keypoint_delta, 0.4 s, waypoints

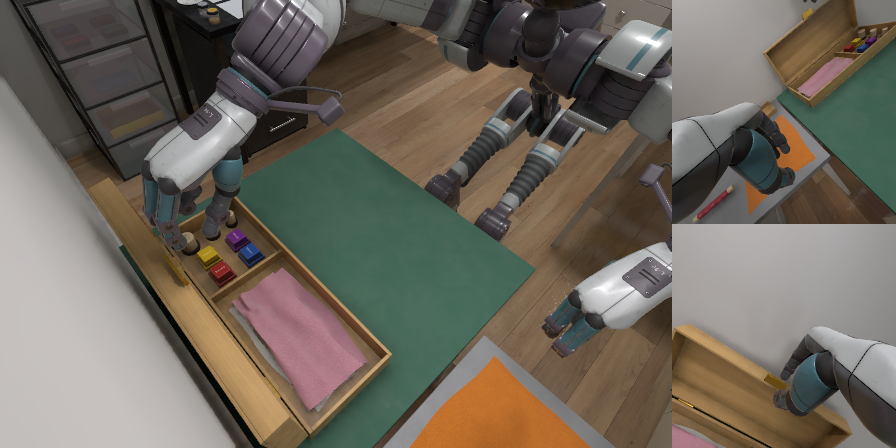R -171 390 297, -21 96 -20, -70 -29 -65, 10, tips 22 36 153, 23 79 155, 8 54 93. L 354 521 232, 1 100 0, 86 -1 51, 26, tips 21 -35 153, 30 -81 155, 6 -82 155. Base. Camera 675, 2 78 62, 100 -2 0

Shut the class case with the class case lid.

R472498470499501501493498497t500499500i500500500m500500500 L499500500t500500500i500499500 B500500500
